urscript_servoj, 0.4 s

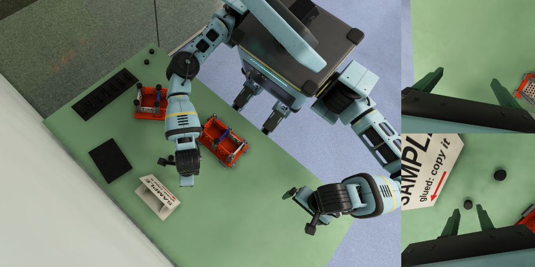R joints 123 -3 -108 52 -75 80 -82, 604 13 48, 0 -1 -100, -71 -70 1, 38. L joints 128 73 -89 113 97 -99 41, 439 385 152, 0 0 -100, 0 -100 0, 110. Torso joints 395. Base. Camera 799 163 1028, -34 -21 -91, -67 74 8
servoj([2.1428, -0.0447, -1.8805, 0.9091, -1.3050, 1.3885, -1.4374]) # right
rq_move(167) # right
servoj([2.2340, 1.2730, -1.5508, 1.9774, 1.6962, -1.7237, 0.7155]) # left
rq_move(0) # left
set_torso([0.395])
set_base([0.000, 0.000, 0.0000])

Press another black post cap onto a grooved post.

servoj([2.1215, -0.0488, -1.8874, 0.9004, -1.3160, 1.3721, -1.4398]) # right
servoj([2.2336, 1.2726, -1.5509, 1.9765, 1.6961, -1.7236, 0.7152]) # left
set_base([0.000, 0.000, 0.0001])
